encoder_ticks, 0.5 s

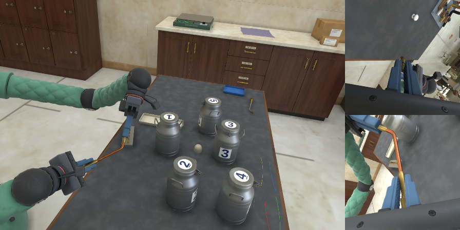R joints 70 18 -49 78 -74 67 2, 913 117 978, -2 92 -40, 71 -26 -65, 11. L joints 73 36 -37 77 -84 89 68, 958 249 1034, 21 -72 -66, 45 -53 72, 7. Torso joints 459. Base. Camera 1388 -311 1563, -35 77 -54, 89 46 7
2847,2249,1493,2940,1205,2807,2067,11,2876,2454,1631,2920,1087,3064,2827,7,459,0,0,2048

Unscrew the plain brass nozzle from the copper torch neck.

2844,2249,1495,2942,1205,2802,2065,0,2890,2464,1602,2916,1108,3054,3513,0,459,0,0,2048
